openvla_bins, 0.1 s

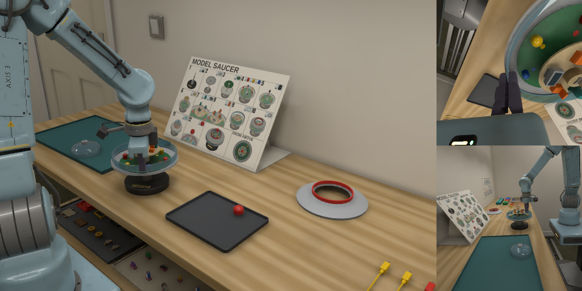R -190 48 991, 0 91 41, -12 -40 91, 2. Base. Camera 552, 0 -91 -41

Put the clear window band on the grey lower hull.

128 129 129 128 128 128 1 128 128 128
